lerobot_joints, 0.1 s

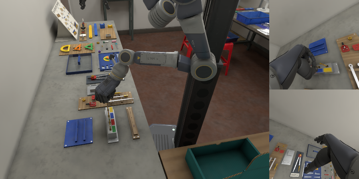R joints -77 65 53 116 -64 -98 -19, 427 -43 469, 0 0 -100, 100 0 0, 96, tips 15 -12 123, 21 106 124, 4 106 125, -13 107 122, -28 104 102. L joints -1 -19 -9 105 -32 -61 54, 362 216 119, 0 0 -100, -82 -57 0, 0, tips 17 -40 105, 19 -51 107, 6 -44 66, -10 -42 59, -21 -41 53. Torso joints 767. Base. Camera 187 850 700, 5 -78 -62, -100 -7 0
{"right_j1.pos": -77.1, "right_j2.pos": 65.3, "right_j3.pos": 52.8, "right_j4.pos": 115.7, "right_j5.pos": -63.9, "right_j6.pos": -98.2, "right_j7.pos": -19.0, "right_grip.pos": 100, "right_thumb_x.pos": 14.9, "right_thumb_y.pos": -12.0, "right_thumb_z.pos": 123.1, "right_index_x.pos": 21.1, "right_index_y.pos": 105.6, "right_index_z.pos": 124.2, "right_middle_x.pos": 3.9, "right_middle_y.pos": 106.3, "right_middle_z.pos": 125.3, "right_ring_x.pos": -12.6, "right_ring_y.pos": 106.7, "right_ring_z.pos": 121.6, "right_little_x.pos": -28.2, "right_little_y.pos": 104.3, "right_little_z.pos": 102.2, "left_j1.pos": -1.3, "left_j2.pos": -19.4, "left_j3.pos": -9.2, "left_j4.pos": 104.6, "left_j5.pos": -32.0, "left_j6.pos": -60.6, "left_j7.pos": 53.7, "left_grip.pos": 0, "left_thumb_x.pos": 17.3, "left_thumb_y.pos": -39.5, "left_thumb_z.pos": 105.5, "left_index_x.pos": 19.4, "left_index_y.pos": -51.5, "left_index_z.pos": 107.4, "left_middle_x.pos": 6.4, "left_middle_y.pos": -44.0, "left_middle_z.pos": 65.9, "left_ring_x.pos": -10.2, "left_ring_y.pos": -41.7, "left_ring_z.pos": 58.7, "left_little_x.pos": -21.4, "left_little_y.pos": -40.8, "left_little_z.pos": 53.3, "t1.pos": 766.7, "forward.pos": 0.0, "left.pos": 0.0, "turn_left.pos": 0.0}

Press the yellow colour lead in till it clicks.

{"right_j1.pos": -77.2, "right_j2.pos": 65.3, "right_j3.pos": 52.8, "right_j4.pos": 115.7, "right_j5.pos": -63.9, "right_j6.pos": -98.2, "right_j7.pos": -19.0, "right_grip.pos": 100, "right_thumb_x.pos": 14.9, "right_thumb_y.pos": -12.0, "right_thumb_z.pos": 123.1, "right_index_x.pos": 21.1, "right_index_y.pos": 105.6, "right_index_z.pos": 124.3, "right_middle_x.pos": 3.9, "right_middle_y.pos": 106.3, "right_middle_z.pos": 125.3, "right_ring_x.pos": -12.6, "right_ring_y.pos": 106.7, "right_ring_z.pos": 121.6, "right_little_x.pos": -28.2, "right_little_y.pos": 104.3, "right_little_z.pos": 102.2, "left_j1.pos": -1.7, "left_j2.pos": -18.3, "left_j3.pos": -11.3, "left_j4.pos": 103.0, "left_j5.pos": -33.6, "left_j6.pos": -61.6, "left_j7.pos": 56.5, "left_grip.pos": 0, "left_thumb_x.pos": 17.4, "left_thumb_y.pos": -40.2, "left_thumb_z.pos": 105.3, "left_index_x.pos": 19.7, "left_index_y.pos": -50.3, "left_index_z.pos": 107.2, "left_middle_x.pos": 6.3, "left_middle_y.pos": -44.1, "left_middle_z.pos": 67.0, "left_ring_x.pos": -10.4, "left_ring_y.pos": -41.7, "left_ring_z.pos": 59.5, "left_little_x.pos": -20.7, "left_little_y.pos": -40.7, "left_little_z.pos": 53.7, "t1.pos": 766.7, "forward.pos": 0.0, "left.pos": 0.0, "turn_left.pos": 0.0}
